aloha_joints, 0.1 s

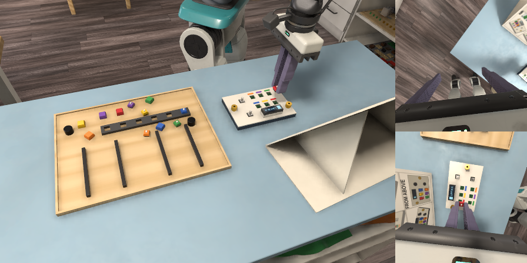R joints 120 -7 135 122 80 41 39, 312 -422 77, -1 -1 -100, -68 74 0, 14. L joints 99 12 -87 88 99 -95 77, 441 0 234, 0 0 -100, 0 -100 0, 128. Torso joints 390. Base. Camera 342 -1037 552, -25 60 -76, 91 41 3
[1.725, 0.208, -1.517, 1.538, 1.720, -1.661, 1.342, 1.00, 2.095, -0.118, 2.354, 2.136, 1.389, 0.720, 0.682, 0.11, 0.390, 0.000, 0.000, 0.000]

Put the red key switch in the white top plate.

[1.726, 0.211, -1.516, 1.540, 1.721, -1.662, 1.342, 1.00, 2.033, -0.104, 2.387, 2.103, 1.467, 0.711, 0.640, 0.06, 0.389, 0.000, 0.000, 0.000]
